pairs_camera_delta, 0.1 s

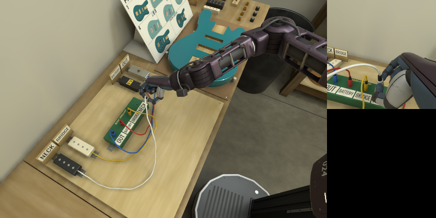R -59 -31 643, -49 70 52, -78 -62 10, 2, tips 15 29 90, 15 49 91, 5 38 53, -9 35 47, -18 35 43. Base. Camera 656, 1 -51 -86

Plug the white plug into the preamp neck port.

position x=-20 y=-14 z=+23 rotation rx=-11.6 ry=+5.6 rz=+7.8 grip=-2 thumb thumb_x=+1 thumb_y=+9 thumb_z=-5 index index_x=+2 index_y=-9 index_z=-4 middle middle_x=+0 middle_y=+0 middle_z=+1 ring ring_x=+0 ring_y=+0 ring_z=+0 little little_x=+0 little_y=+0 little_z=+0
